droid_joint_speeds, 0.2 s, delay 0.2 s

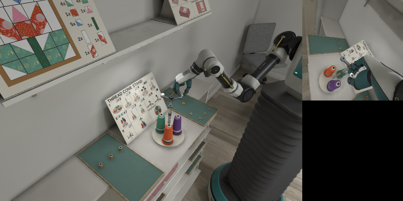R joints 41 -6 95 -17 -101 12, 574 -228 327, -1 0 -100, 95 -30 -1, 10, tips 15 34 124, 24 57 125, 6 60 125, -10 43 56, -22 42 51. Torso joints 458. Base. Camera 1026 529 941, -28 -75 -61, -94 34 1

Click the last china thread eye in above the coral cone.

[0.22, -0.05, -0.60, -0.04, 0.35, 0.16, 1.00, 0.000, 0.000, 0.000, 0.000, 0.000, 0.000, 0.000, 0.000, 0.000, 0.000, 0.000, 0.000, 0.000, 0.000, 0.000, 0.000, 0.000, 0.000, 0.00]
